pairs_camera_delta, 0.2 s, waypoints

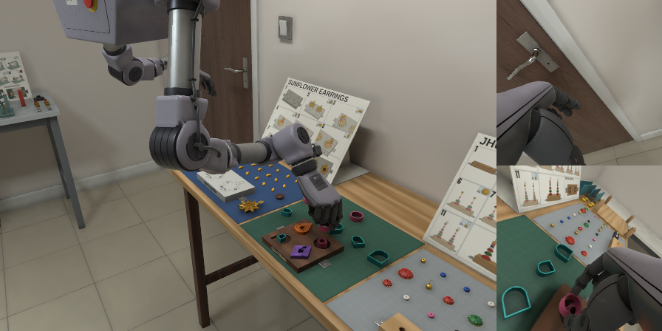R 191 144 942, 3 90 44, 62 33 -71, 14, tips 15 26 124, 22 66 126, 5 44 70, -11 40 62, -27 38 56. L -198 -309 1679, 3 90 44, -67 34 -66, 96, tips 15 12 123, 26 -105 124, 5 -106 125, -16 -106 122, -40 -102 103. Base. Camera 614, -3 -90 -44

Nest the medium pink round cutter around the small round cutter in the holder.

R: position x=-8 y=+9 z=-17 rotation rx=+0.0 ry=+0.0 rz=+0.1 grip=-14 thumb thumb_x=+1 thumb_y=+5 thumb_z=-1 index index_x=+0 index_y=-4 index_z=-1 middle middle_x=+0 middle_y=+0 middle_z=+0 ring ring_x=+0 ring_y=+0 ring_z=+0 little little_x=+0 little_y=+0 little_z=+0 | L: position x=+0 y=+0 z=+0 rotation rx=+0.1 ry=+0.0 rz=+0.0 | base forward=+0 left=+0 turn_left=+0.0
